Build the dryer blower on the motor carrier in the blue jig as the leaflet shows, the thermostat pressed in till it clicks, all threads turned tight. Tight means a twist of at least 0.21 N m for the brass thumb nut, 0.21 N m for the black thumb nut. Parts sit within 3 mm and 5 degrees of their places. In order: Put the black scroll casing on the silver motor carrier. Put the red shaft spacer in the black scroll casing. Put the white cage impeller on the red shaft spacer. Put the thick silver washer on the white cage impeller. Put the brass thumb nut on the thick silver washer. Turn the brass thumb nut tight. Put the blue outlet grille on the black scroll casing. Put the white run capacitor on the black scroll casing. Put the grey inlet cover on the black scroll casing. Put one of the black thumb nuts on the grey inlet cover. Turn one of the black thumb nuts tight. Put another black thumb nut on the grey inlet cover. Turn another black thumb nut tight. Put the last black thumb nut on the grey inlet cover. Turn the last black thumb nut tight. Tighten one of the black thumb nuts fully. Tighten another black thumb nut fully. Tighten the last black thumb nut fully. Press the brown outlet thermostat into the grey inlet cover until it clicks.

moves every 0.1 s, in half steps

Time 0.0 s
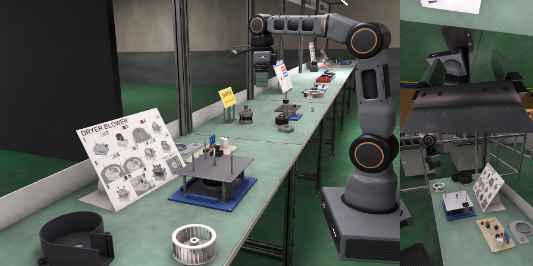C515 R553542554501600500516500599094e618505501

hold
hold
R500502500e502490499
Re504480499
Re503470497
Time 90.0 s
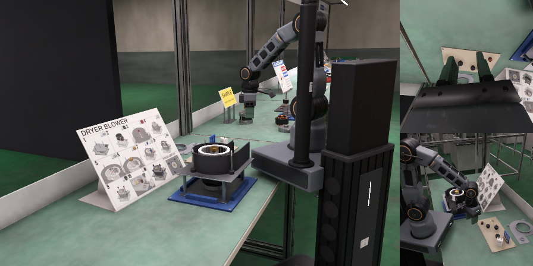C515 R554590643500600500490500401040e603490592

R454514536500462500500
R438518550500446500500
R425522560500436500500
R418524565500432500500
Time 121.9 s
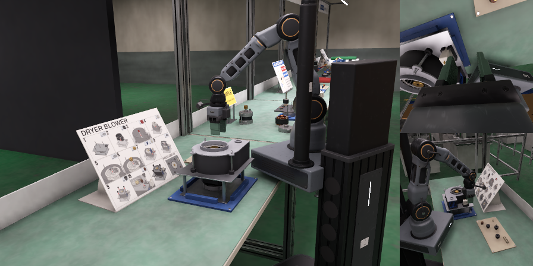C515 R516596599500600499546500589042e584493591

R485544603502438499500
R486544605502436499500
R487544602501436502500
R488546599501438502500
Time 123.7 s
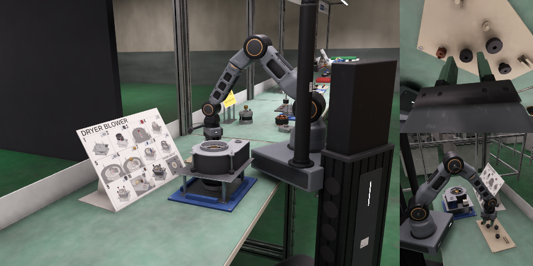C515 R511628637500600500467500594042e559510613

R499526498
R500524500
R500518500
R498510501
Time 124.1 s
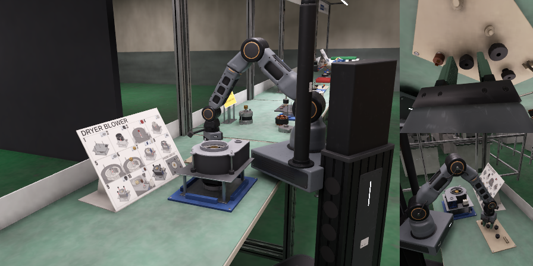C515 R511632636500600500467500594042e556513614

R500504500
hold
R500500500500500500460
R500500500500500500460
R500500500500500500460
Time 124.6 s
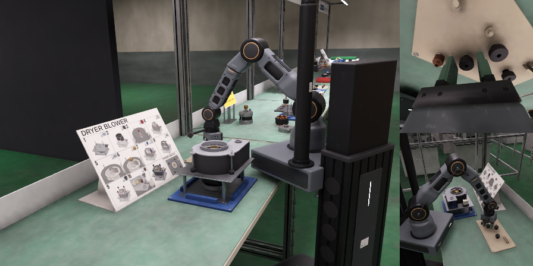C515 R511632636500600500467500594042e556513614

hold
R500498500500500500468
hold
hold
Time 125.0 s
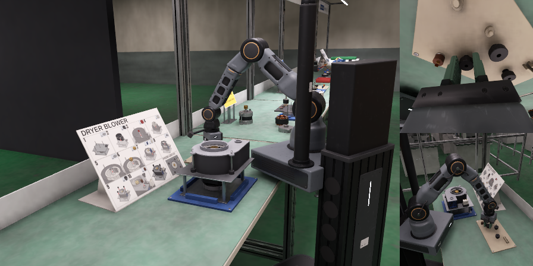C515 R511632636500600500467500594027e556513614

hold
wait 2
R500488500
R500472500
R501446497500496500500
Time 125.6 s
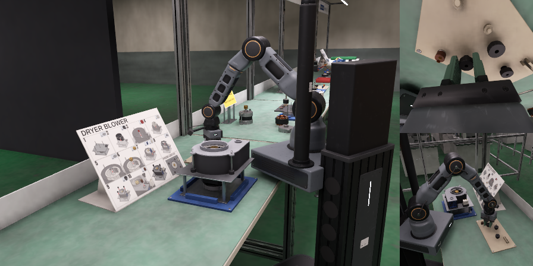C515 R511628636500600500467500594027e557512613

R503426492500492500500
R505412481500484500500
R505406468500474500500
R505410453499460498500
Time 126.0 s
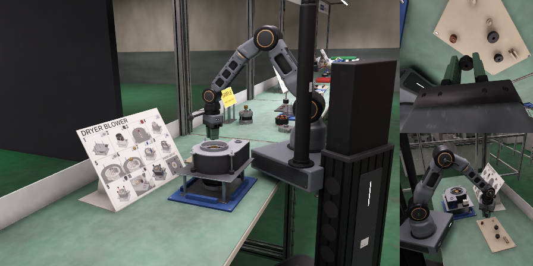C515 R512611633500600500456500590027e568502607

R508418439499448498500
R509430425500436500500
R513444413500426500500
R513456407499420498500
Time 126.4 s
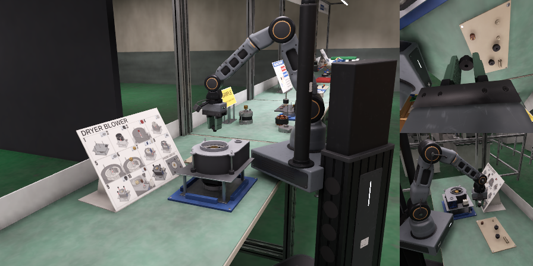C515 R514595615500600501416500555027e579495597

R513466402499416498500
R513470398497412499500
R513472398498412501500
R514474400498414501500
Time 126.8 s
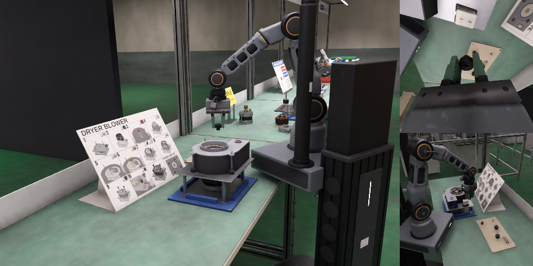C515 R516589596500600501400500502027e588492590

R513474398499412498500
R513474398499412498500
R511474399498412501500
R513474398498412501500
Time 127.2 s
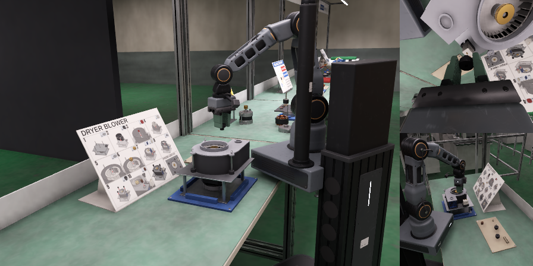C515 R520582572500600501425500434027e592491587

R513474398497412499500
R513474396499412498500
R511474399500414500500
R513474398498412501500
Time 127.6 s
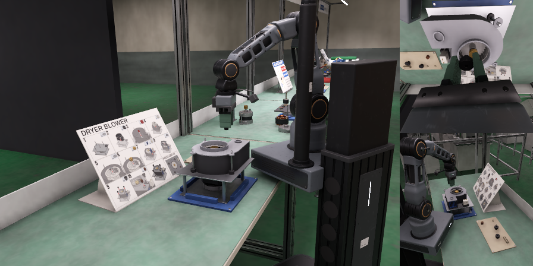C515 R522576550500600501480501402027e593491583

R514482400497414499500
R512510411497424499500
R508536428500440500500
R505548457500464500500
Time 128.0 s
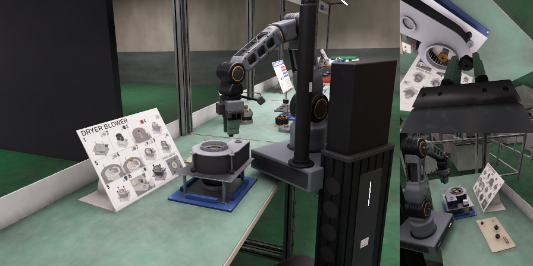C515 R525579532500600501530501405027e588493577

R502546482498486501500
R499532496498496501500
R500514500
R500504500
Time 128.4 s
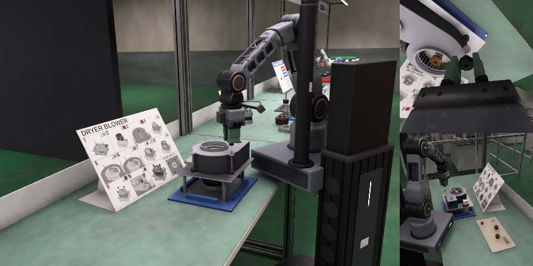C515 R525585531500600500534500406027e586494575

R500502500
hold
hold
hold
R500508500
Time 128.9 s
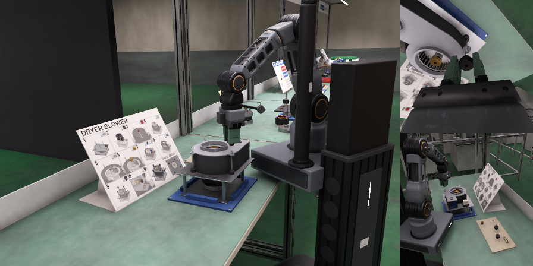C515 R525585531500600500534500406027e585494574

R500516500
R498520501
R500518500
R500518500
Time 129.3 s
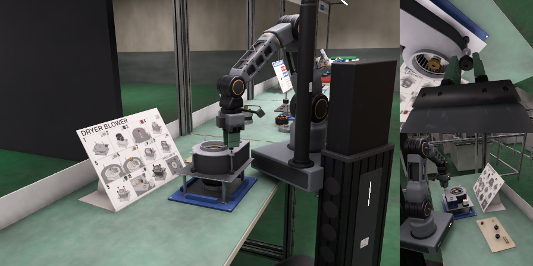C515 R524589531500600500534500406027e584495573

R500518500
R500514500
R500508500
R500502500
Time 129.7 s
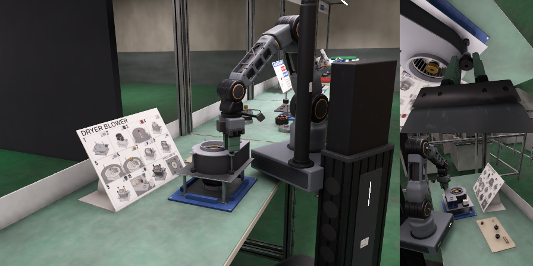C515 R525592531500600500534500406027e583495572

hold
hold
R498502501500550500500
R498502501500598500500
R498502501500618500500
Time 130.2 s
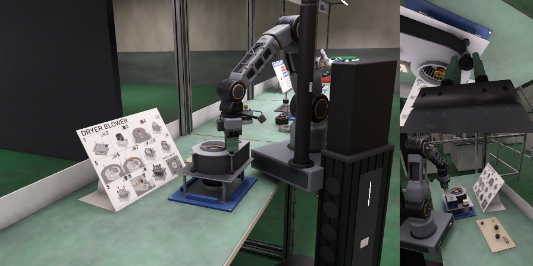C515 R525592531500600501499501400027e582495572

R498502501500620500500
R498502501498620501500
R499502503498620501500
R501502502499620498500
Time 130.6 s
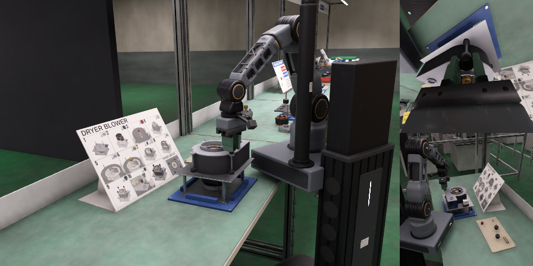C515 R525592531500600501422500438027e583495572

R501502502499620498500
R501502502500618500500
R501502502500618500500
R501502502499620498500
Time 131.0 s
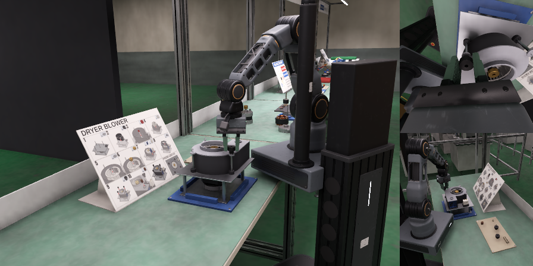C515 R524592531500600500402500522027e583495572

R501502502500620500500
R501502502500620500500
R503502501499620498500
R503502501499620498500
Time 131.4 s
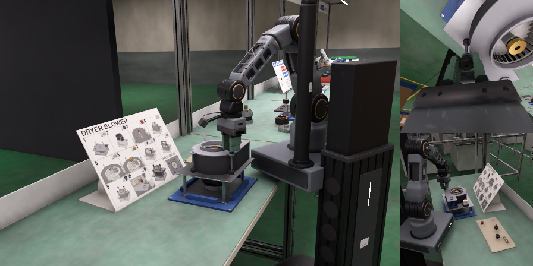C515 R524592531500600500456500590027e582495572

R503502501500618500500
R503502501497618499500
R503502501497618499500
R503502501499620498500
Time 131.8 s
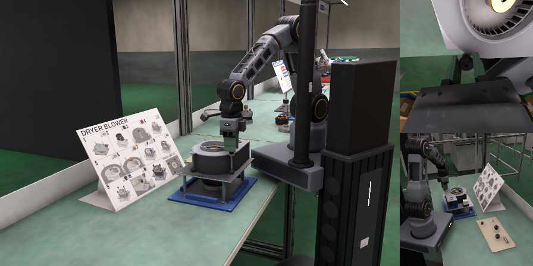C515 R524592531500600500542500591027e583495572

R502502499499618498500
R502502499500618500500
R502502499498618501500
R502502499497618499500
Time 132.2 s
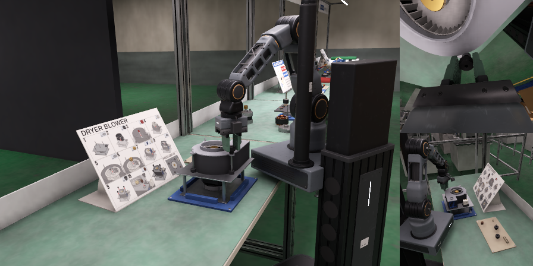C515 R524592531500600501597500525027e583495572

R500502500497618499500
R500502500500618500500
R500502500500610500500
R500502500500570500500
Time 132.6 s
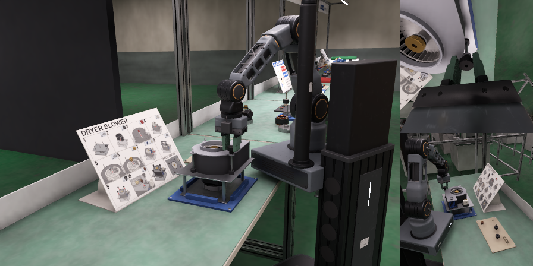C515 R525592531500600500582500442027e583495572

R500502500500526500500
hold
hold
R500502500499498498511
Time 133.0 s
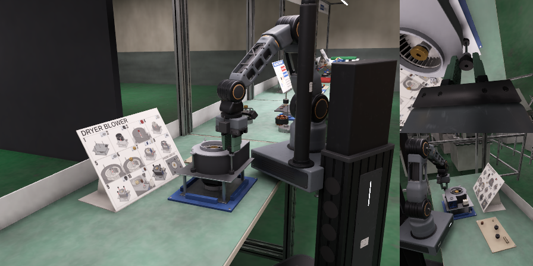C515 R525592531500600500574500433027e583495572

hold
hold
hold
hold
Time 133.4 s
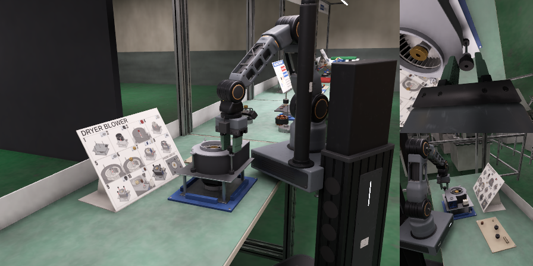C515 R525593531501600500575500433038e582495572

R500500500500500500500
R500498500500492500500
R500496500500450500500
R500494500500406500500
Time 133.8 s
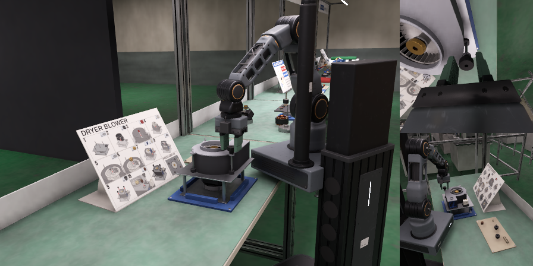C515 R525592531501600500584500445038e582495572

R500496500500386500500
R500498500498380501500
R500500500498382501500
R501500502501382502500
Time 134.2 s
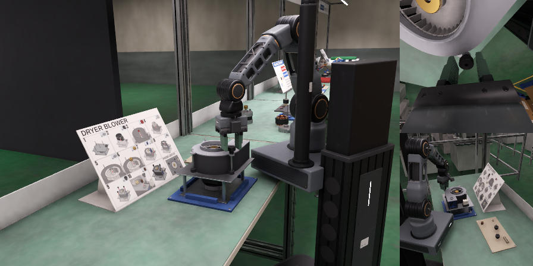C515 R524592531501600500596500529038e583495573

R500500500501380502500
R500500500500382500500
R500500500500382500500
R500500500500382500500
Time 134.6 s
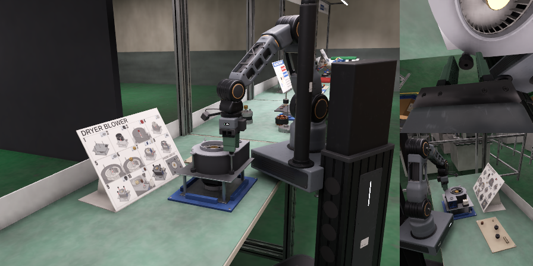C515 R525592531500600500527500596038e583495573

R500500500500382500500
R500500500500382500500
R500500500501382502500
R500500500501382502500
